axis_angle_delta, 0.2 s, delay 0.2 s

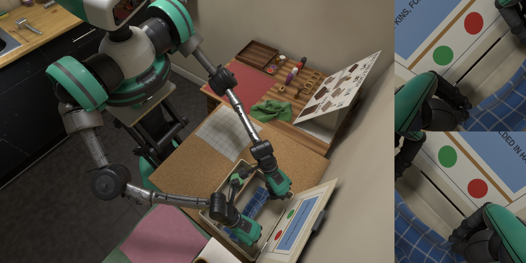R 652 -138 78, 7 0 -100, 97 22 7, 0, tips 14 41 125, 25 48 125, 3 48 125, -10 43 56, -22 42 51. L 653 32 76, 6 0 -100, -97 22 -6, 0, tips 15 -42 125, 26 -50 125, 5 -50 125, -10 -43 56, -22 -42 51. Base. Camera 631 -310 926, -39 38 -84, 77 64 -7

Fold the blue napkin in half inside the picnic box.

right position: -3.0 0.0 7.5; rotation: 0.00 1.00 -0.01 1.4; thumb: 0.3 2.4 -1.0; index: -0.5 -1.1 -0.5; middle: 0.3 -0.8 -0.5; ring: 0.0 0.0 0.0; little: 0.1 -0.1 0.0
left position: -3.0 0.0 7.6; rotation: 0.02 1.00 -0.05 0.7; thumb: 0.2 -2.1 -0.9; index: -0.5 1.1 -0.5; middle: 0.0 0.9 -0.5; ring: 0.0 0.0 0.0; little: 0.0 0.0 0.0
base: 0.0 0.0 0.0
